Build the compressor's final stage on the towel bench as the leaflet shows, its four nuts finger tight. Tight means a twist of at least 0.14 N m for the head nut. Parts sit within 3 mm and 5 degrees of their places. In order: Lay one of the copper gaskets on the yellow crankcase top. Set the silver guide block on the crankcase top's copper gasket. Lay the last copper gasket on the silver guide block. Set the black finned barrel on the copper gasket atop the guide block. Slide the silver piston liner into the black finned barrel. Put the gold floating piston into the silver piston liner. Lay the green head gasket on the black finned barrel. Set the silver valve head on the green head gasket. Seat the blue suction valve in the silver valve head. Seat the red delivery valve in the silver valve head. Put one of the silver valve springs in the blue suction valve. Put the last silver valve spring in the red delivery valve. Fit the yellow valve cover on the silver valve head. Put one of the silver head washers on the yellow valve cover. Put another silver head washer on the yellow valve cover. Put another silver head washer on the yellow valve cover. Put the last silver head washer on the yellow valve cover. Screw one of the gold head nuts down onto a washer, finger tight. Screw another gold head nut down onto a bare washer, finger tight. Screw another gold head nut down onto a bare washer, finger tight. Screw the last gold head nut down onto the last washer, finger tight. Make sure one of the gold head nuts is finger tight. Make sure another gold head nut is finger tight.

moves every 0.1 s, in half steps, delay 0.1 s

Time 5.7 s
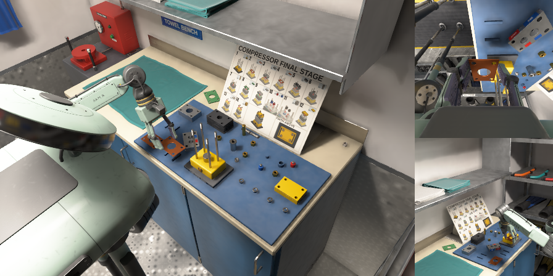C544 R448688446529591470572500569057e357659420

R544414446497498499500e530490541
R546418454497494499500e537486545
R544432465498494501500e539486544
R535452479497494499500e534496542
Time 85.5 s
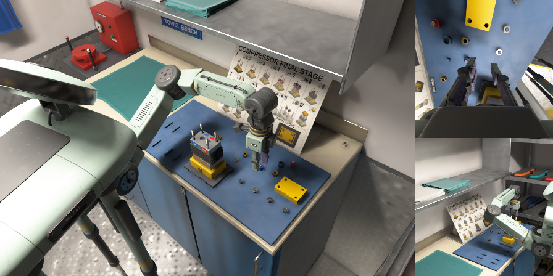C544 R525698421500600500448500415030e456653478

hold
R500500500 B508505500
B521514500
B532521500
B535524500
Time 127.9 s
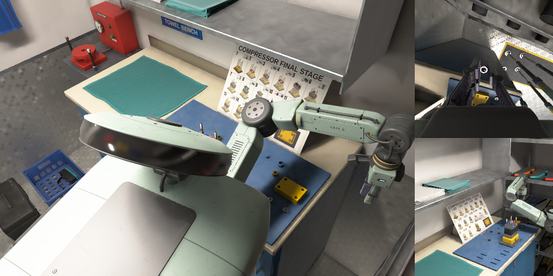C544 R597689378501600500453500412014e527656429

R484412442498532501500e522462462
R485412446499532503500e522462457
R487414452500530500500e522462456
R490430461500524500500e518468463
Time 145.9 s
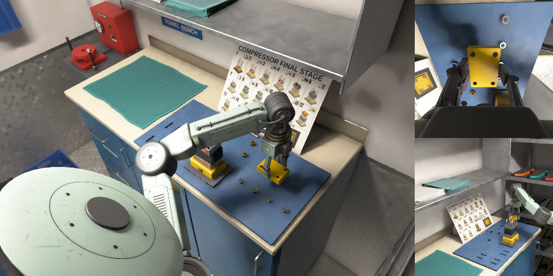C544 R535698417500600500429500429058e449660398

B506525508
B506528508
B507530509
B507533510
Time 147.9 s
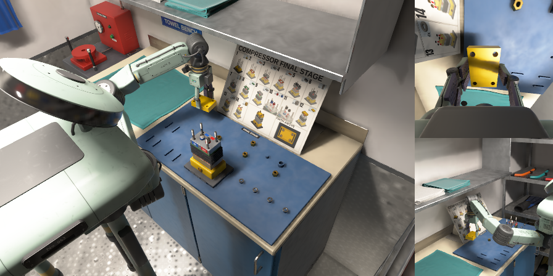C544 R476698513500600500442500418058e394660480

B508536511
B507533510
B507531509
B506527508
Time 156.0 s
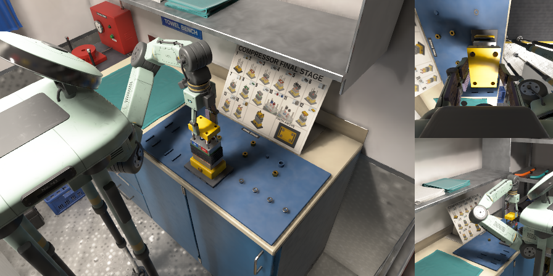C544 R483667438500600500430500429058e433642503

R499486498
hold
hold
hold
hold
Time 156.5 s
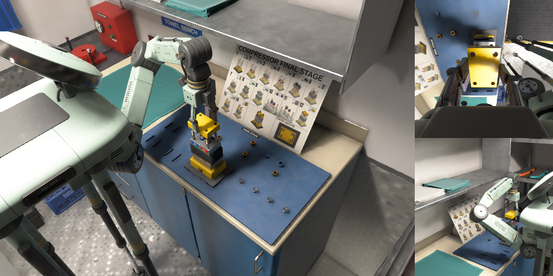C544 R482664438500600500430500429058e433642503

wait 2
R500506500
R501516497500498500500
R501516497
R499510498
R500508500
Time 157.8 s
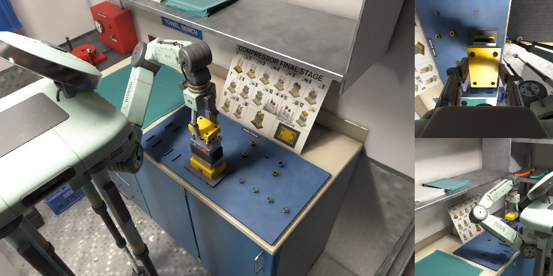C544 R483668437500600500431500428058e433643504

R500482500
R497478499
hold
R500496500
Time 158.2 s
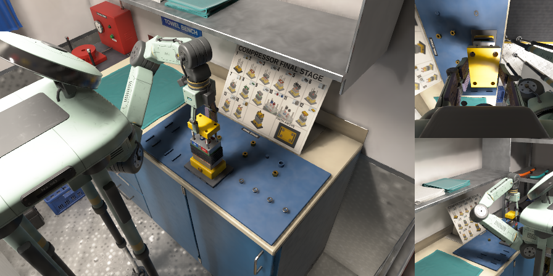C544 R482664437500600500431500428058e433641502

hold
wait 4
R499506503
R497516503
R499516503
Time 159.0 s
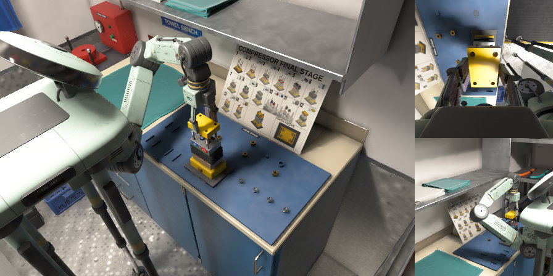C544 R482666438500600500431500428058e433642503

R500510500
R500508500
R498510501
R500510500
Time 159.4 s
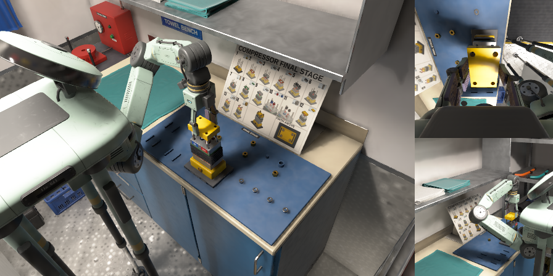C544 R482668438500600500431500428058e432643504

hold
R500500500
hold
hold
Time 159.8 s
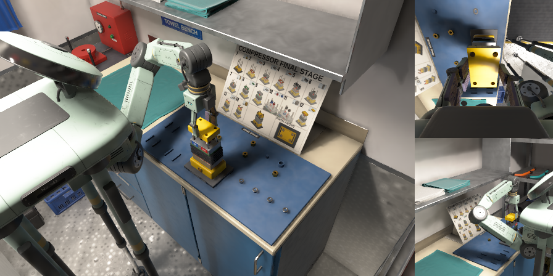C544 R482669438500600500431500428058e433643504

R500514500
R500528500
R501534502
R500530500
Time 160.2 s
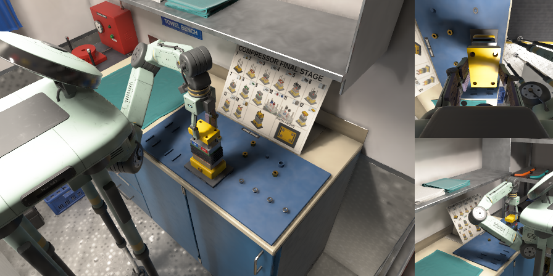C544 R482673438500600500431500428058e433646506

R500524500
R500514500
R500506500e494498502
R500502500500500500514
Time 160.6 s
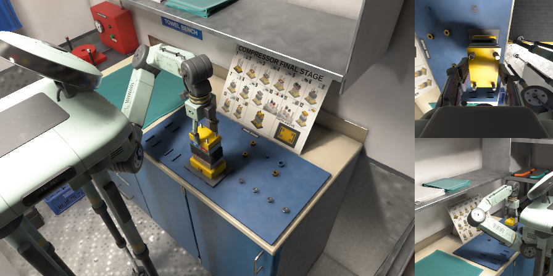C544 R482678438500600500431500428058e432647507

R500500500500500500510
hold
hold
hold
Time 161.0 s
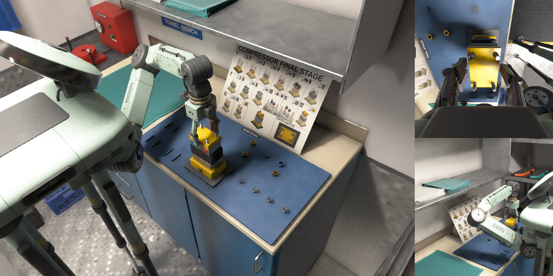C544 R482678438500600500431500428068e432647507

hold
R501472502
R502446499
R513444490500494500500
R530458482500484500496e529474472
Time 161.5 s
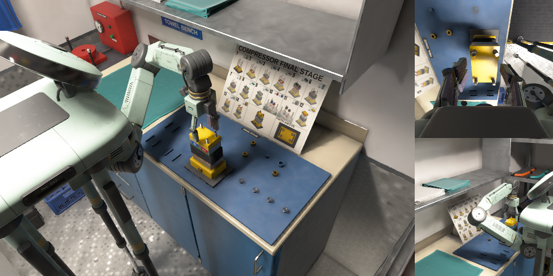C544 R483671438500600500431500428068e433643504

R549482476500476500500e555492474
R563500472500470500488e565500473
R561522473500470500500e561514481
R552540478501472497486e549518489
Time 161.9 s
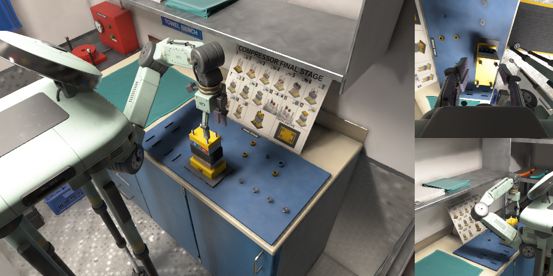C544 R494668432499600500446499416057e446643498

R543556482501470497500
R538568482499468498484e529520497
R537580476499466498500e533530498
R534588475499464498488e544544499
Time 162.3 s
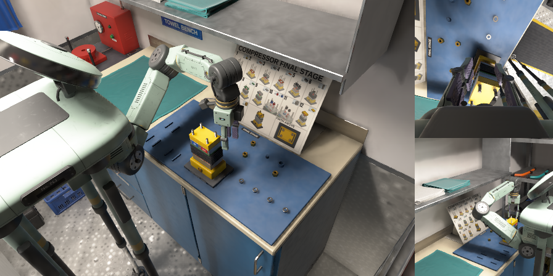C544 R503681428500600500467500405039e454647497

R531590471499462498500e541540498
R526588471499464498500e534528494
R522572476499470498500e532532494
R517554482497478499500e531542499
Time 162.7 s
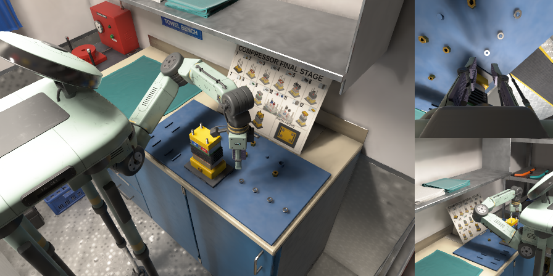C544 R510700422500600501494501400030e463655496

R510530491e519530500
R501510497500498500500
hold
hold
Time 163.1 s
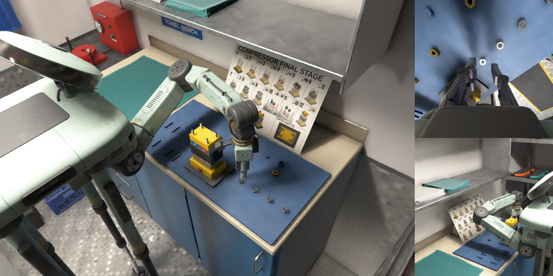C544 R512705420500600500501500400031e465659496

hold
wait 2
R497528503
R493554504
R493554504
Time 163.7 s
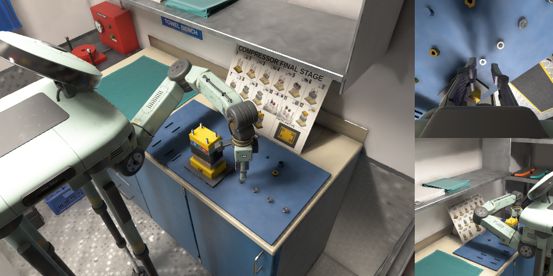C544 R511710420500600500501500400031e465662497

R496540501
R500520500
hold
R500500500
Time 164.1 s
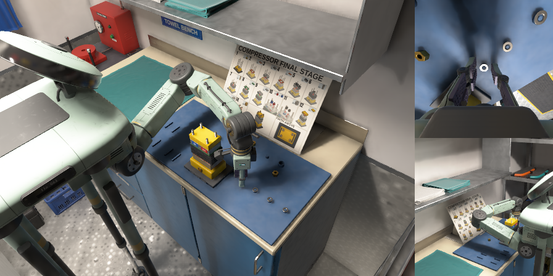C544 R511717421500600500501500400030e465664498

R500500500499500498479
hold
hold
hold
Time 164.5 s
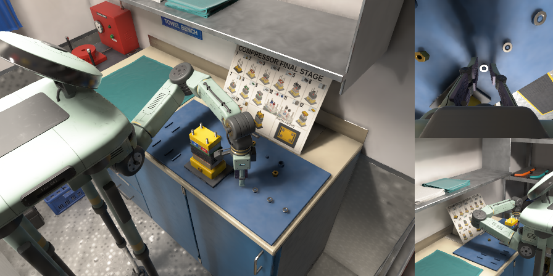C544 R511717421501600500501500400017e465664498

hold
hold
hold
hold
R498468501e494480495
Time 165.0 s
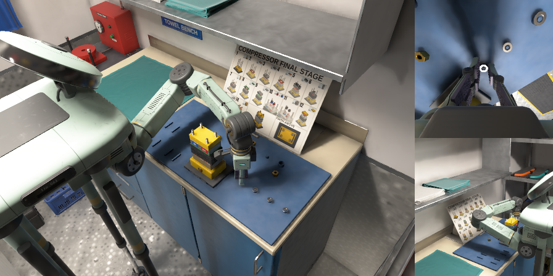C544 R511717421501600500501500400016e465664498

R494434500e489464493
R484412503e485460492
R476402505501500502500e481458493
R473398506e479456492
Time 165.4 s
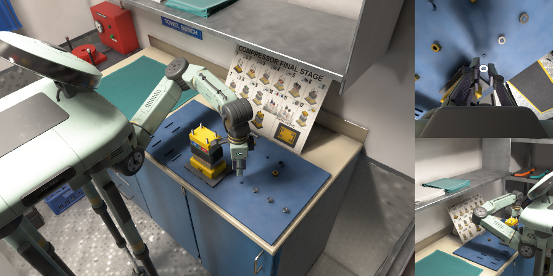C544 R508699421501600500501500400016e461656497

R471394507e476454491
R467398508
R461400510
R450410516
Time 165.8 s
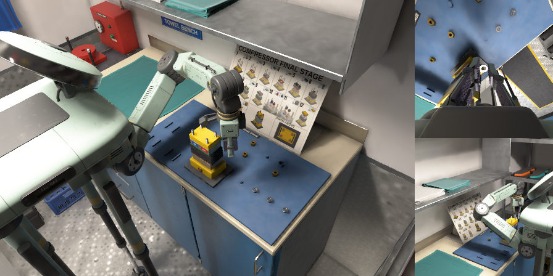C544 R500676423500600500501500400016e456647495

R442428522
R441458525
R448484522
R469496516
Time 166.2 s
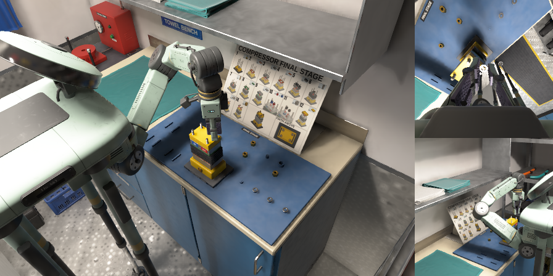C544 R488666428501600500501500400016e448644499

R491500505
hold
hold
hold
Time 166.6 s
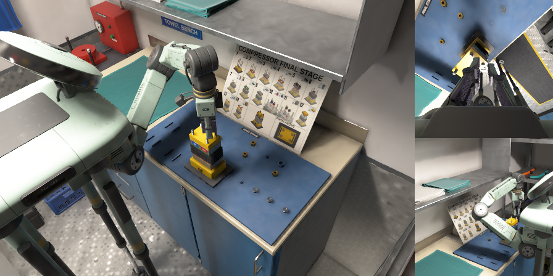C544 R487666428500600500501500400016e448645499

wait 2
R490512501
R484522501500498500500
R488520502e487506510
R496514501e492502507
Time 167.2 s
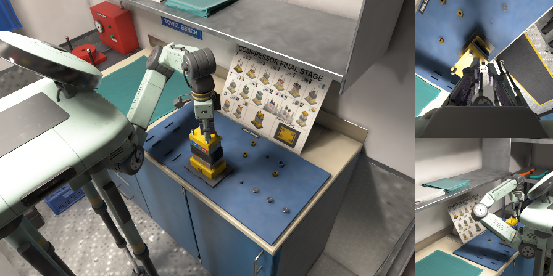C544 R485669428500600500502500400016e446646501

R500514500
R500514500
hold
hold
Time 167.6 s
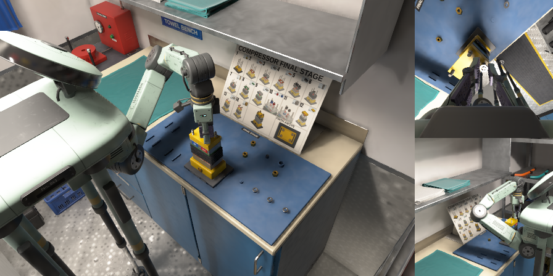C544 R484672428500600500502500400016e446647502

hold
R500508500
R500514500
R500516500
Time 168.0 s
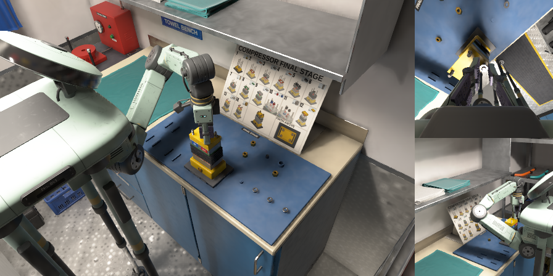C544 R484673428500600500502500400016e446647502

R500512500
R500506500
R500502500500500500515
R500500500500500500507
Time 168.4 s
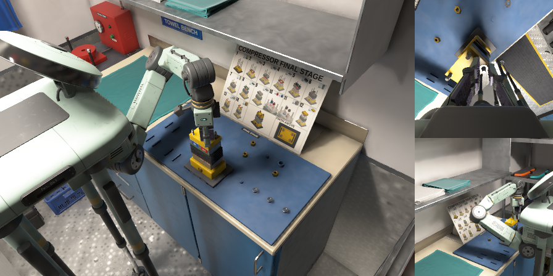C544 R484675428500600500502500400016e446648502

hold
hold
hold
hold
R500478500
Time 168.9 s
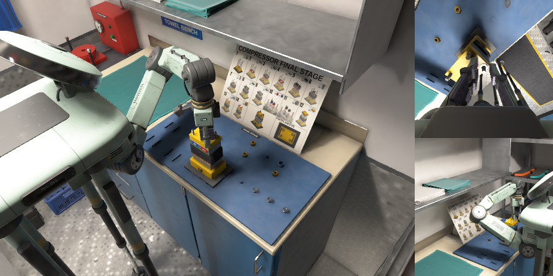C544 R484675428500600500502500400024e446648502

R502456499
R511458495
R524474490500502500500
R543498482
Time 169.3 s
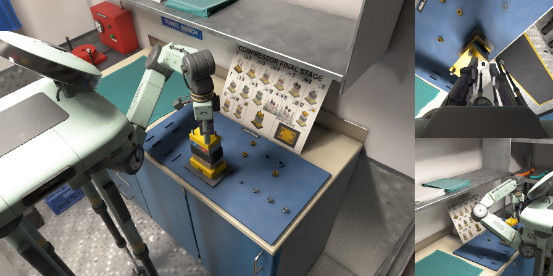C544 R486667428500600500502500400024e448644499

R557520474500502500505
R564542470
R568558468499500498503
R562568470e540516481
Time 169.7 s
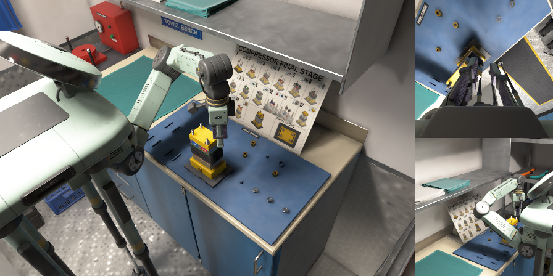C544 R499673422499600500501500400028e458646494

R556572472e536518482
R554576473
R554580473499500498503
R552578473
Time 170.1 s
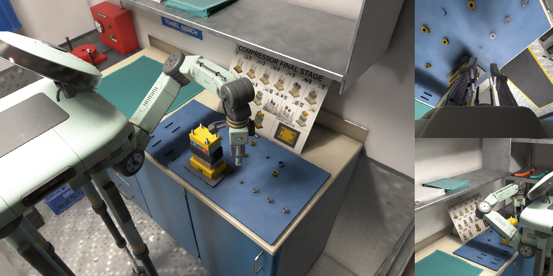C544 R511689416499600500501500400027e467651490

R550574474499498498500
R540560479e528520483
R527542485
R514522491
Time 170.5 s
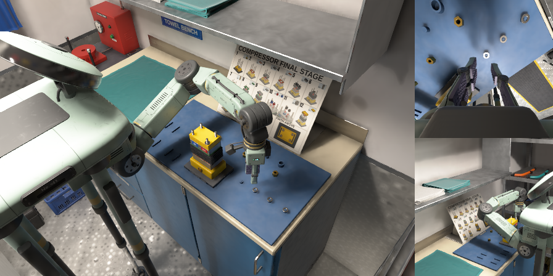C544 R521704411499600500502500400030e474656486

hold
hold
hold
hold
